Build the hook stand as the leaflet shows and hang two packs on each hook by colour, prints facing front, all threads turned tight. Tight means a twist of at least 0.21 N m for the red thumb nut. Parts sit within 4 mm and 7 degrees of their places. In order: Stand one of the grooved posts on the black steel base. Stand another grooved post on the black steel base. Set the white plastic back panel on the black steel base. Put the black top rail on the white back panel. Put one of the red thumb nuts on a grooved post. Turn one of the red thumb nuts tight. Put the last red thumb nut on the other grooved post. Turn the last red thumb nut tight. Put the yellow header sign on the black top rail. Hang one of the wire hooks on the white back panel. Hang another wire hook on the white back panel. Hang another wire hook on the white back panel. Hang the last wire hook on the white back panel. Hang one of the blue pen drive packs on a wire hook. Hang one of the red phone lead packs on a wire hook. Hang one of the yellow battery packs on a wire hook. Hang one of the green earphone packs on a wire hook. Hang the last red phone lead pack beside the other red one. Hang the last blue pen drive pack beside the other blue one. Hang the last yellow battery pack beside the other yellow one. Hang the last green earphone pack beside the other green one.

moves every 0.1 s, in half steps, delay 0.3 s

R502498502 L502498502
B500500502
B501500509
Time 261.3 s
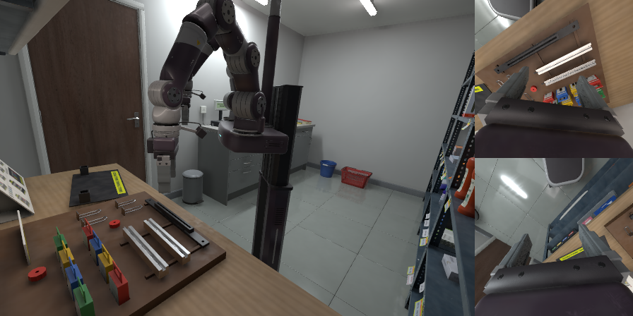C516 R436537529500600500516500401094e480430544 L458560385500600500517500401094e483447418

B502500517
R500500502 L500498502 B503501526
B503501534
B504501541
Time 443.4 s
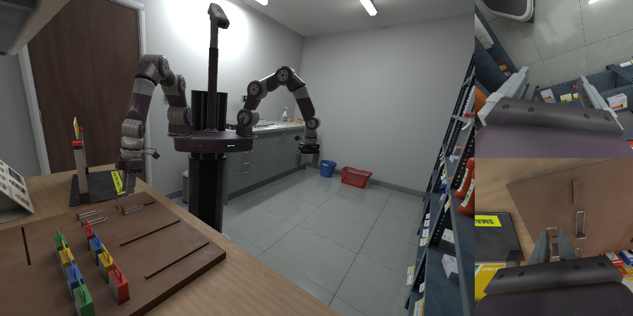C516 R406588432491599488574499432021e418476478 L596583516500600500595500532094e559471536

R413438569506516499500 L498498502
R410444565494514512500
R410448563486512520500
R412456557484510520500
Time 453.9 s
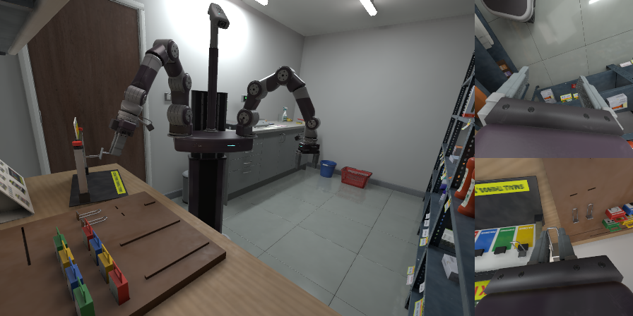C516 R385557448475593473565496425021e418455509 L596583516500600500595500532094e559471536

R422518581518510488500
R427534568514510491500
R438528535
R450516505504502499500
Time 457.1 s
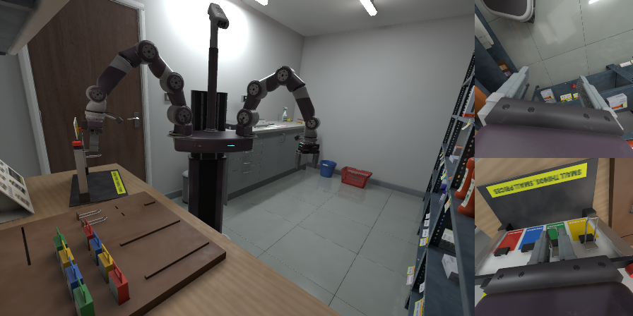C516 R353565470489599492557500418021e398460506 L596583516500600500595500532094e559471536

R500504502502500500500
R500498502
R500498502500500498500
hold
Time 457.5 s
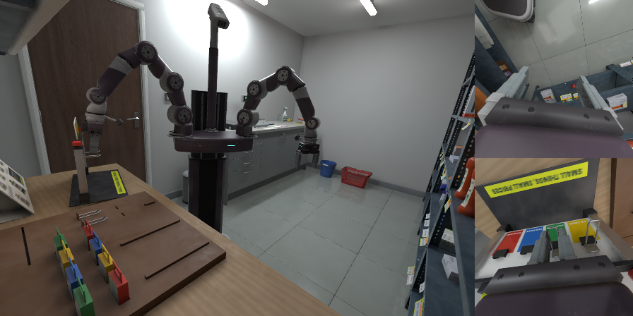C516 R353566469488599492557500418021e397461505 L596583517500600500595500532094e559471536

hold
hold
hold
R498500500500500500513
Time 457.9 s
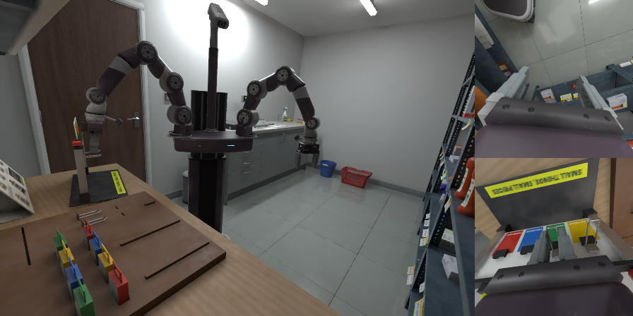C516 R353566469489599492557499418021e397461505 L596583516500600500595500532094e559471536

hold
hold
R500498502
hold
hold
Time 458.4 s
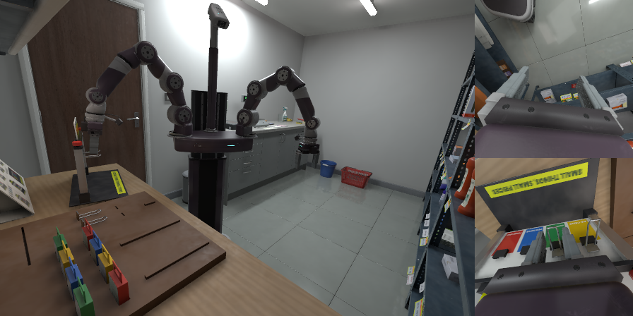C516 R353566469489599492557500418034e397461505 L596583516500600500595500532094e559471536

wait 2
R517476513
R535452519
R555448500500498502500
R571460470498494502500
R570476431497490503500
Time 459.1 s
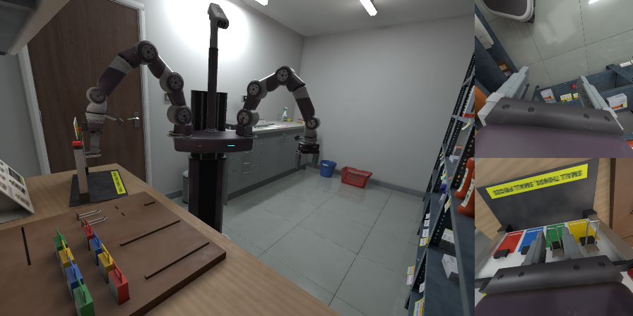C516 R354565470489599492557500418034e399460506 L596583516500600500595500532094e559471536

R562490402493488506500
R555512391491488506500
R553532392490488508500
R546550397490488508500
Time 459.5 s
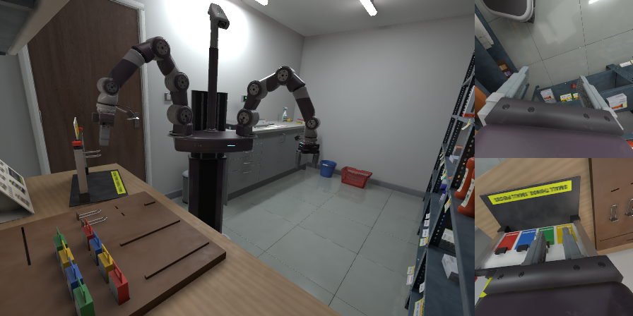C516 R369556461486598490561500421034e410455507 L596583517500600500595500532094e559471536

R542562402491488506500
R534574406494490501500
R529582409500490498500
R522584415505492495500
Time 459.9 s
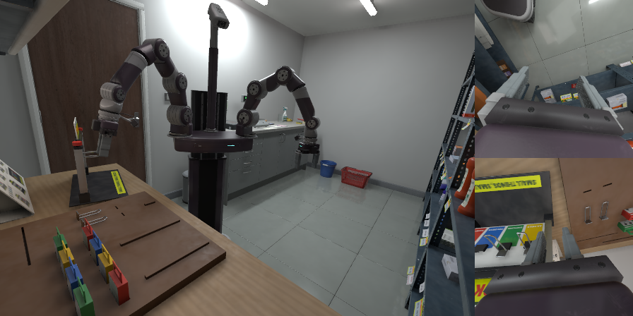C516 R380564439481597483567500426034e411463492 L596583516500600500595500532094e559471536

R519582422508494490500
R513566440508494488500
R509548457506494490500
R505524478
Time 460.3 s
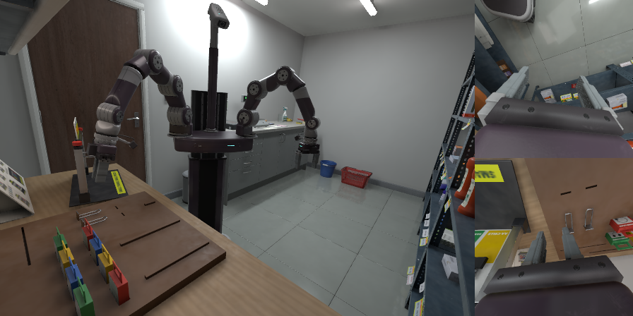C516 R385579421483597484571501430034e410475476 L596583516500600500595500532094e559471536

R501506494
hold
hold
hold
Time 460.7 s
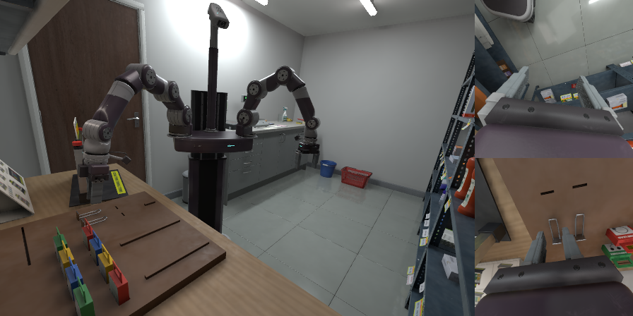C516 R388590411489599489574501433034e408488466 L596583516500600500595500532094e559471537

hold
hold
R500498502
hold
R500500502
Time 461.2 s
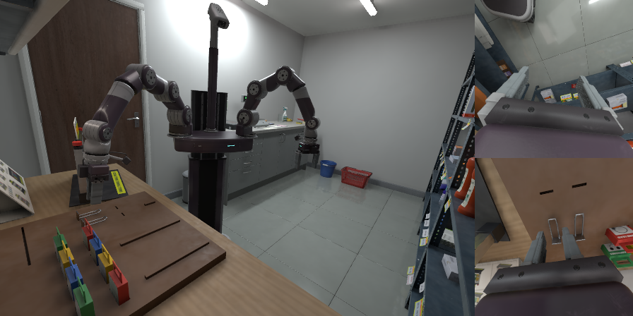C516 R388590410490599489574500433034e408488466 L596583516500600500595500532094e559471537

R498514500
R496530499
R493534497
R495532497
R496530499
R496526499
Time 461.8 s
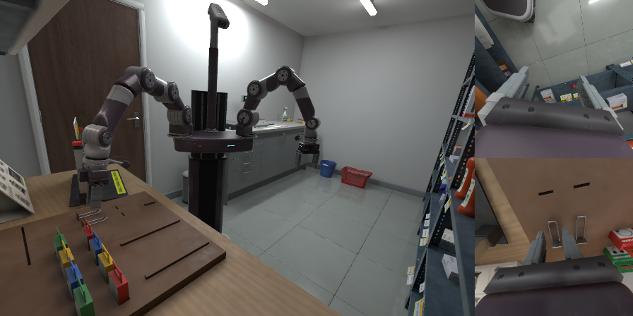C516 R387596410490599489574500433034e407492464 L596583516500600500595500532094e559471536

R498514500
hold
hold
R500498502500500500466
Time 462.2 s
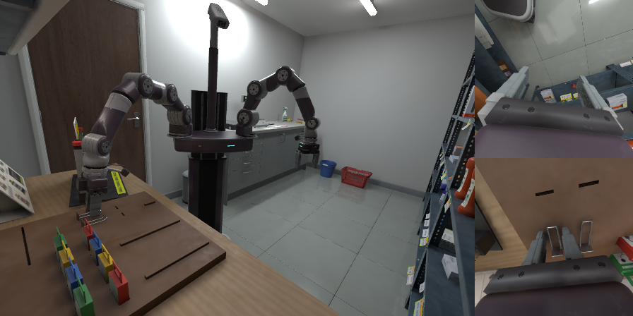C516 R386601409490599489574500433034e407496462 L596583516500600500595500532094e559471537

hold
hold
hold
hold
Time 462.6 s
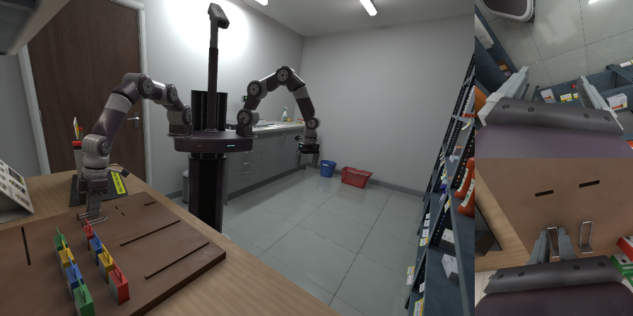C516 R386601409489599489574500433021e407496462 L596583516500600500595500532094e559471537

hold
R500476502
R501452504
R501436506
R503426512500502500500
R505418530497504503500
R506418552495504505500
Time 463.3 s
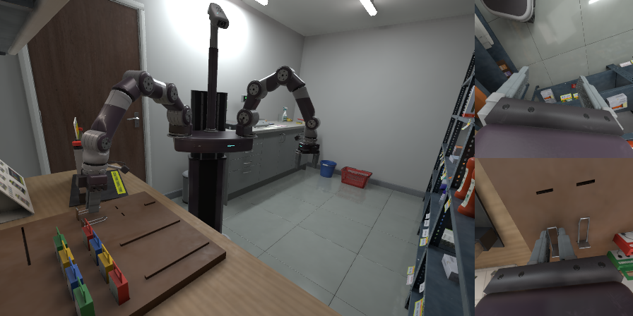C516 R386596409489599489574500433021e407493464 L596583516500600500595500532094e559471536

R505416575493506506500
R500420590491508506500
R489426597493508506500
R481430597497508505500
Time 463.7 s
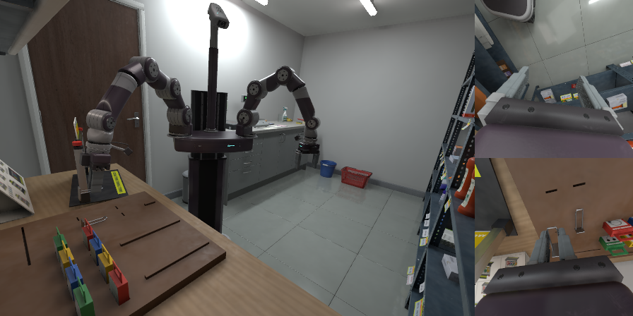C516 R387578417486598485572499431021e411473478 L596583516500600500595500532094e559471536

R469438599500510502500
R459446601502510500500
R449456600503508497500
R439464600505508497500
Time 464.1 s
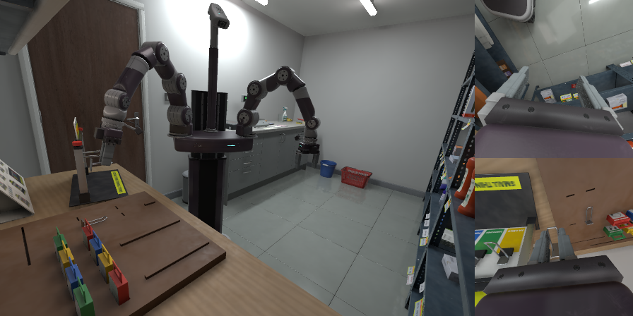C516 R385562438481596480568498427021e414459499 L596583517500600500595500532094e559471536

R430476598507508494500
R426488597509508494500
R423502595511508493500
R425514593511508493500
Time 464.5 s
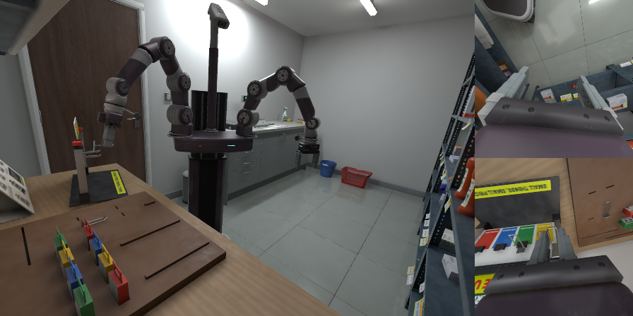C516 R375554457483597482564497423021e414454511 L596583516500600500595500532094e559471536

R430528590509508494500
R438536578507506496500
R445530545
R457518510504502501500
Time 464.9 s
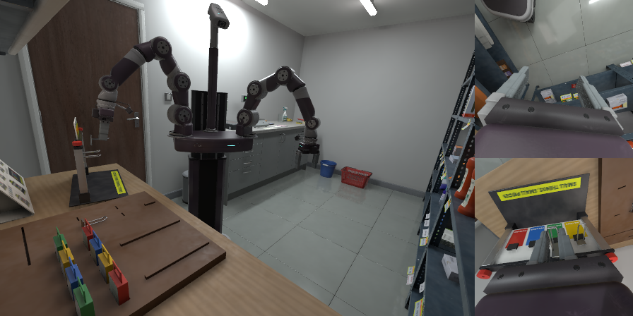C516 R357554479489599489559497419021e405455516 L596583517500600500595500532094e559471536

R475508497
R491502496
hold
R500498502
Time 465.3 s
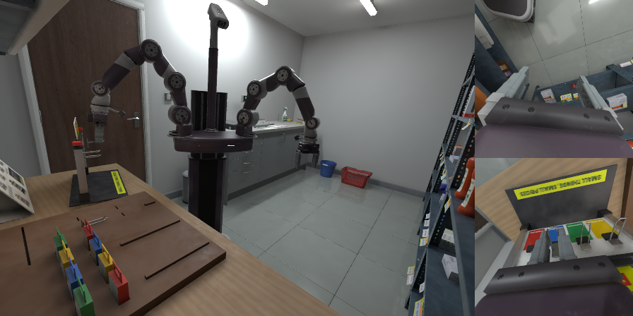C516 R347560487490599492557499418021e398458515 L596583517500600500595500532094e559471536

hold
hold
hold
hold
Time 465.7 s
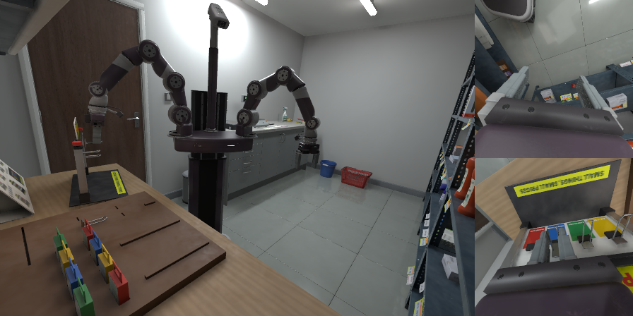C516 R346560487490599492557500418021e397458515 L596583517500600500595500532094e559471536

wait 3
R498500500
R495500497
R492500494
R490500494
R490500494
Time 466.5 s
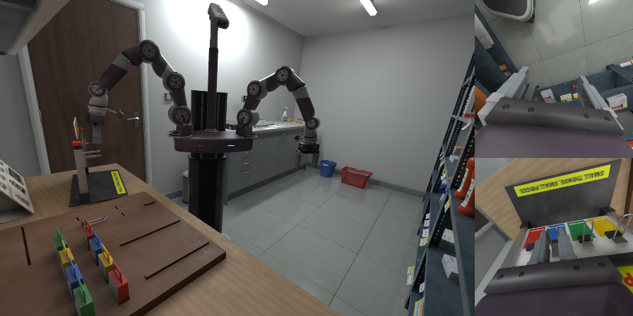C516 R345560486490599492557500418021e397459514 L596583517500600500595500532094e559471536

R492500494
R495502495
R496506499
R498508500
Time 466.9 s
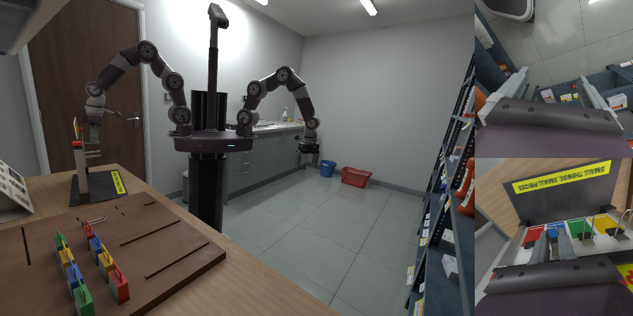C516 R343561484490599492557500418021e395460513 L596583517500600500595500532094e559471536

R500508500
R500510500
R500510502500498500500
R500510502
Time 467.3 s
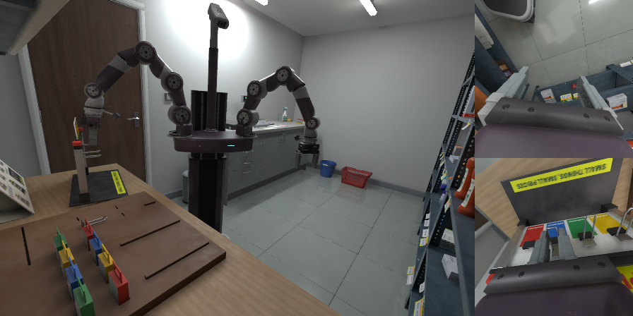C516 R342562484490599492557500418021e394460513 L596583517500600500595500532094e559471536

R500510502
R500510500
R500508500
R500506500
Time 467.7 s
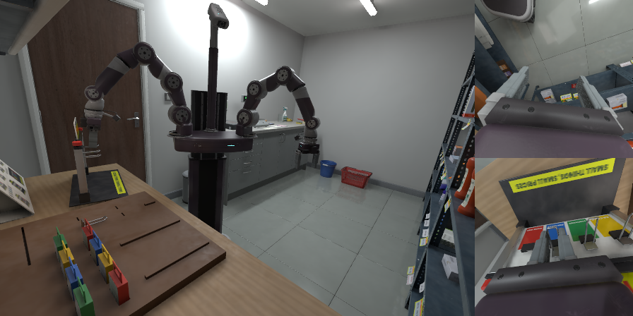C516 R343565484490599492558500418021e393461512 L596583517500600500595500532094e559471536

R500498502
hold
hold
hold
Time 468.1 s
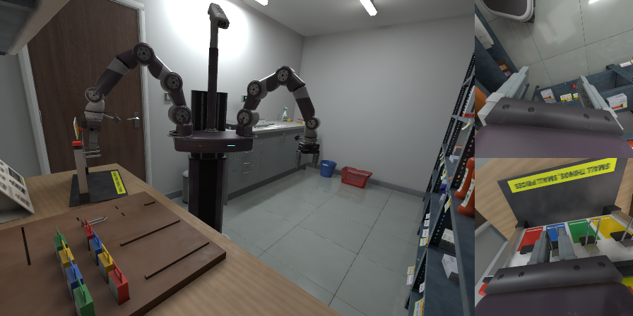C516 R343566484489599492558500418021e392462512 L596583517500600500595500532094e559471536

hold
hold
R500500500500500500513
hold
hold
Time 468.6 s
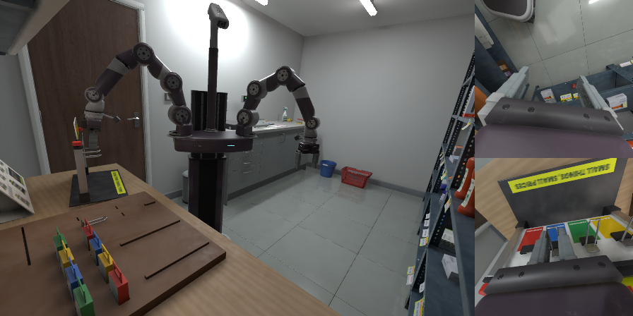C516 R342566484490599492558500418021e392462512 L596583517500600500595500532094e559471536

R500498502
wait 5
R502500502
hold
hold
R517474511
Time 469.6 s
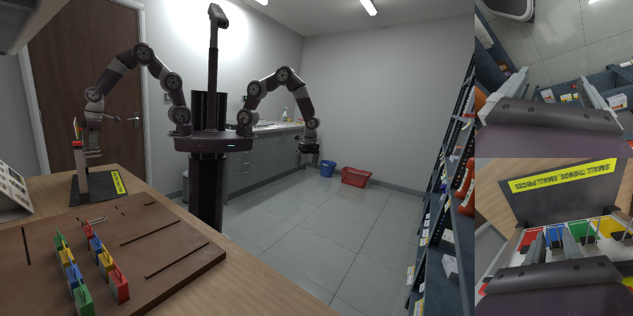C516 R342566484490599492558500418034e392462512 L596583516500600500595500532094e559471536

R535452519
R557450499500498500500
R573458469500494500500
R573470434500492500500
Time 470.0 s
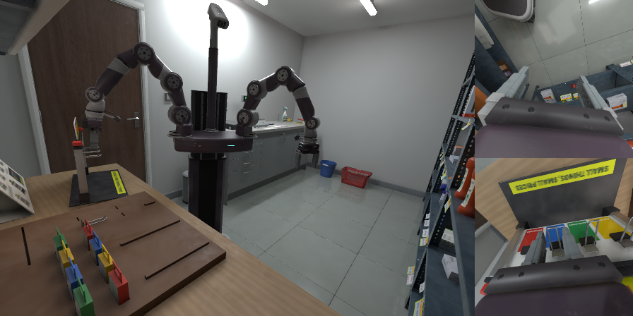C516 R344564485490599492558500418034e394460513 L596583516500600500595500532094e559471536

R569482405500490500500
R564496391498490498500
R561506390498490498500
R557516391498490498500
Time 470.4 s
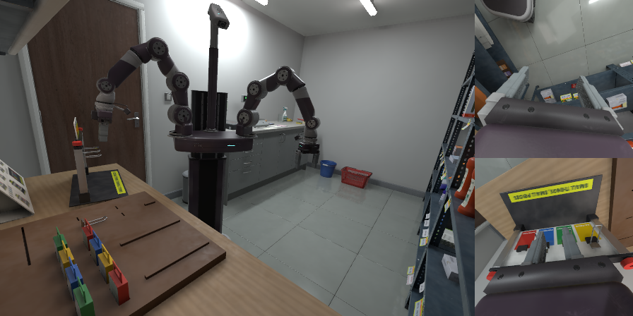C516 R358555479489599492560500420034e407455515 L596583517500600500595500532094e559471536

R555524391498492498500
R555534391498492498500
R554544394496492499500
R550552396496492501500
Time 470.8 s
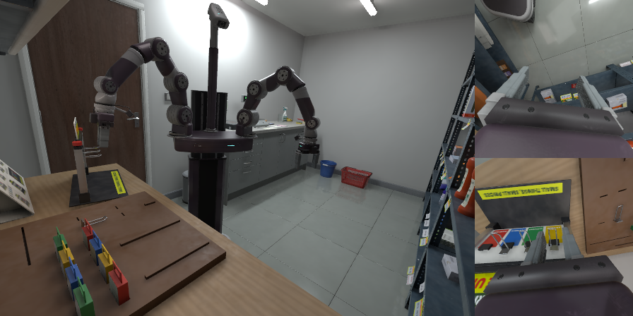C516 R372556456489599492566501425034e409457504 L596583516500600500595500532094e559471536

R547556401496492501500
R548562403
R546568405498494498500
R545572410
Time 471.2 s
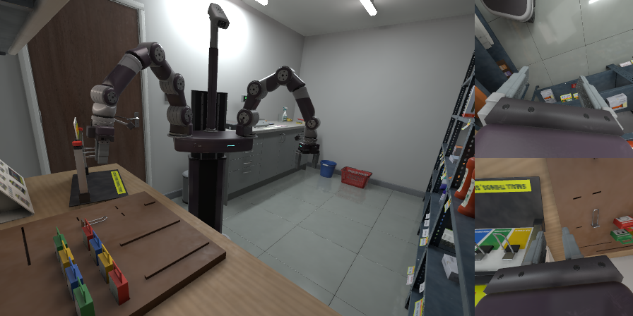C516 R384567430489599491570501429034e410469483 L596583516500600500595500532094e559471536

R543572417496496501500
R534560435
R525546455496498499500
R512522479496498499500
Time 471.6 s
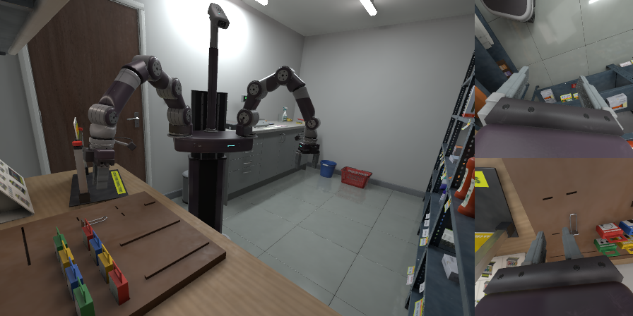C516 R393580411490599491572501431034e412482469 L596583516500600500595500532094e559471536

R505506495
hold
hold
hold
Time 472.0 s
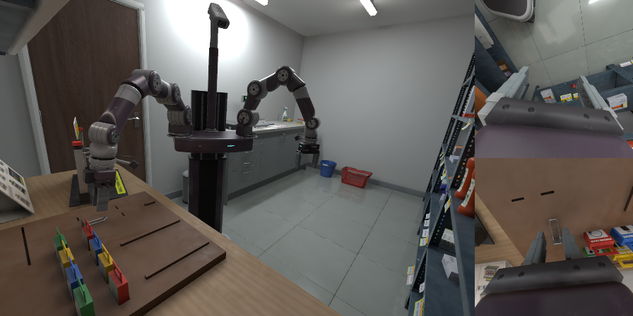C516 R399590401490599489573501432034e415493461 L596583516500600500595500532094e559471537

hold
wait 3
R496514499
R493530497
R493534495
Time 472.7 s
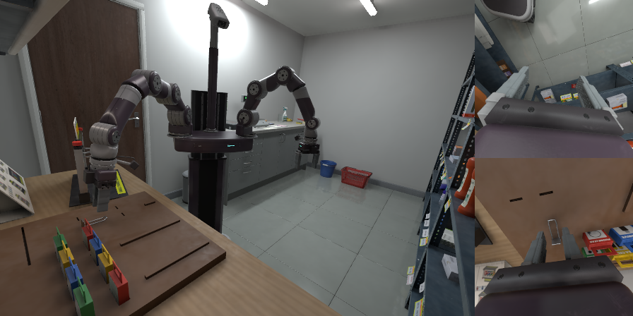C516 R399590400490599489574500432034e415493461 L596583516500600500595500532094e559471537

R493532497
R496530499
R498524500
R498512500
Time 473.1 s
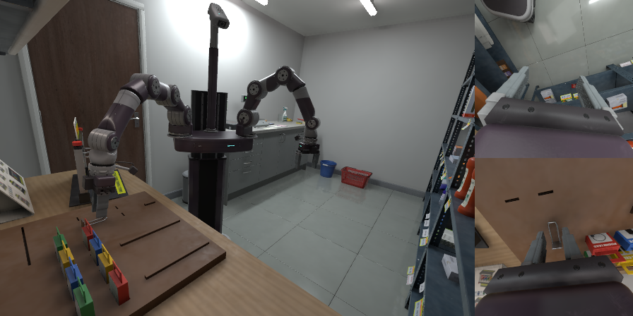C516 R398596400490599489574500432034e414497460 L596583516500600500595500532094e559471537

hold
hold
R500498502500500500466
hold
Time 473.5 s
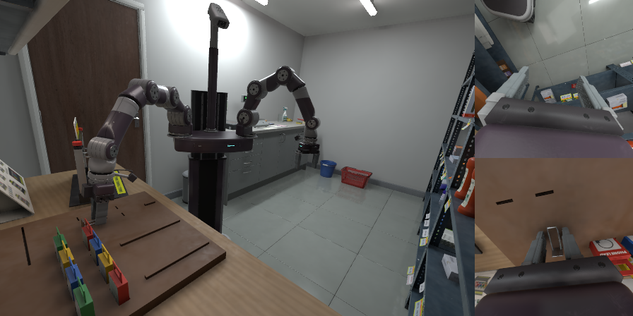C516 R397601399490599489574500432034e413502458 L596583516500600500595500532094e559471537

hold
hold
hold
hold
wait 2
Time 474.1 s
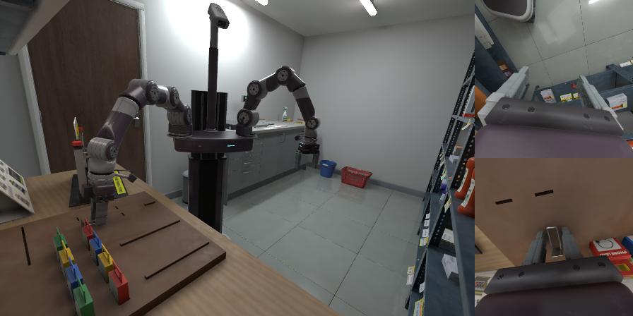C516 R397601399490599489574500432022e414502458 L596583516500600500595500532094e559471537

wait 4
R498498502
hold
hold
R498474502
R498450502
R501432506
R503422512
R501414531502502498500
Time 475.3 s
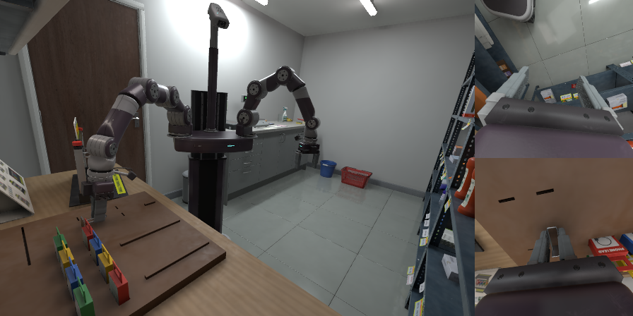C516 R397598399490599489574500432021e414500459 L596583516500600500595500532094e559471537

R496408554503504497500
R487408577505506497500
R480414591505506497500
R473422598505506497500
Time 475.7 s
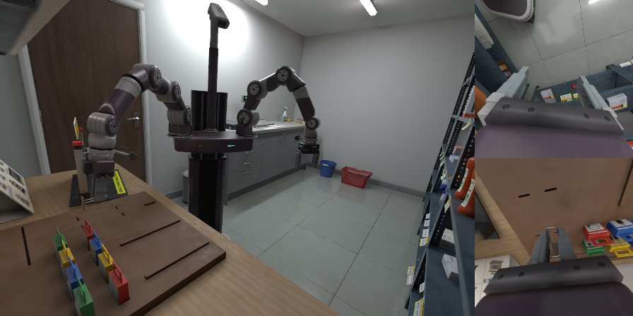C516 R397581404490599488573499432021e414488464 L596583516500600500595500532094e559471537

R465430600505508497500
R457438602504508499500
R452444605504506499500
R446452606504506499500
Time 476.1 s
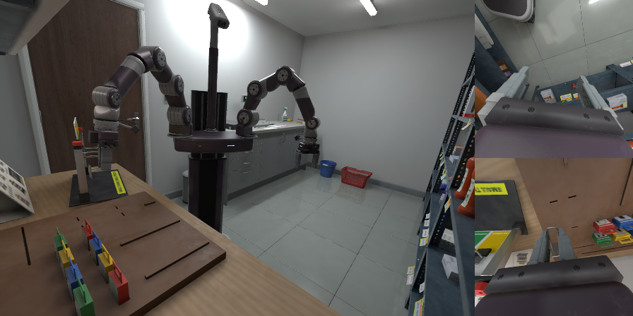C516 R392563423492599491570499428021e414469481 L596583517500600500595500532094e559471536

R442460607502506502500
R440470606502506502500
R434476609502506502500
R432484608502506502500
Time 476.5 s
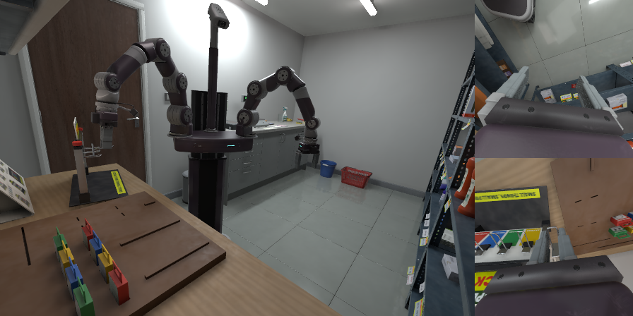C516 R382552446492599492566499425021e412458499 L596583516500600500595500532094e559471536

R430492606502506502500
R427502605502506502500
R425512603500506502500
R424524601501506504500
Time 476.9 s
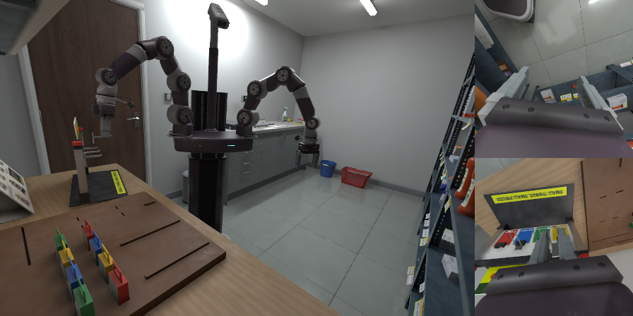C516 R365548471492599491563499422021e412453515 L596583517500600500595500532094e559471536

R426532599503506503500
R429540592502506502500
R433544577502506502500
R442536544
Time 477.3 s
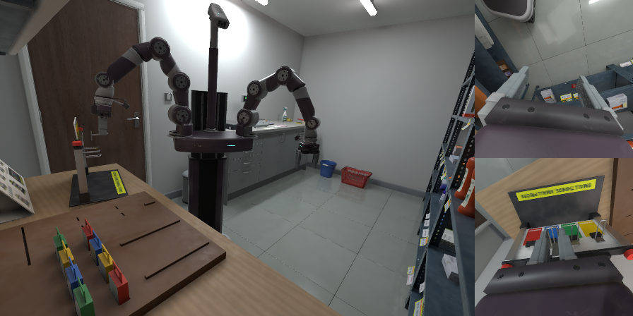C516 R351551490491599491560498420021e407454519 L596583517500600500595500532094e559471536

R453520509
R474506496
hold
R500498500
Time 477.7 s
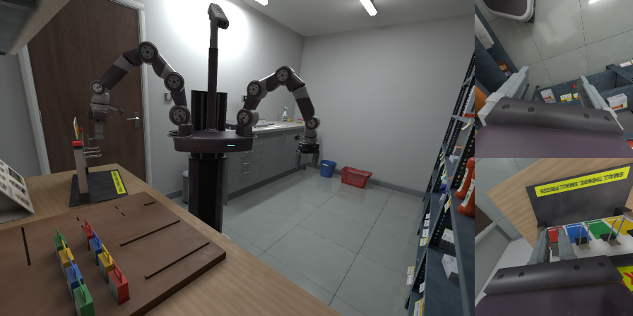C516 R336560502490599492557499418021e393460520 L596583517500600500595500532094e559471536

hold
R500500502
hold
hold
